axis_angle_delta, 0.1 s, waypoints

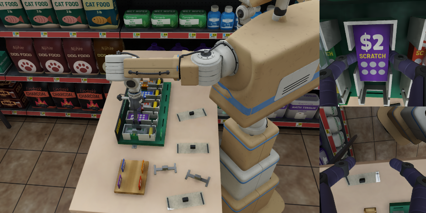R 325 -188 177, 0 0 -100, -70 71 0, 54, tips 0 -36 146, 0 35 146. L 340 413 48, -5 4 -100, 79 -60 -6, 42, tips 0 30 146, 0 -29 146. Base. Camera -501 733 1051, 61 -32 -72, -52 -85 -6

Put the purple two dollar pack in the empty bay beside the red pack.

right position: 0.0 0.0 0.0; rotation: -0.21 -0.23 -0.95 0.6; gripper: 5.3; thumb: 0.0 0.0 0.0; index: 0.0 0.1 0.0
left position: 0.0 0.0 -0.6; rotation: -0.13 0.86 0.49 0.5; gripper: 2.8; thumb: 0.0 -1.7 -0.5; index: 0.0 2.4 -0.7
base: 0.0 0.0 0.0
